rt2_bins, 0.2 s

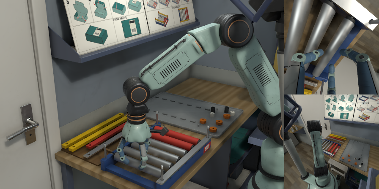R 377 268 912, 0 0 -100, 18 98 0, 50, tips 0 -33 147, 28 16 147, -29 16 147. Base. Camera -49 1118 1527, 40 -84 -37, -90 -43 -1

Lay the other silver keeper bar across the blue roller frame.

0 128 128 119 128 128 128 165 128 128 128 128 128 128 128 128 128 128 128 128
